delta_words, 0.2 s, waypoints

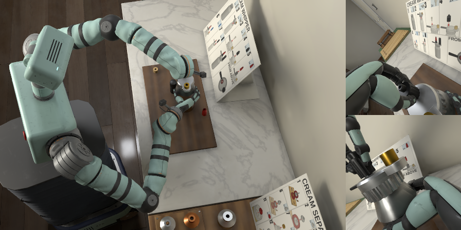R 17 1335 848, -7 24 97, 100 0 8, 74, tips 13 -3 104, 18 83 105, 4 83 106. L 14 1234 867, 1 100 2, 1 2 -100, 20, tips 13 -23 104, 20 -56 106, 6 -55 105. Base. Camera 1469, -2 88 48, 100 3 0

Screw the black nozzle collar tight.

R right 0 close 15t502541497i499471500m500486499 L down 1 cw 15 tipleft 1 close 16t501490498i499503499m500505499 B500500500
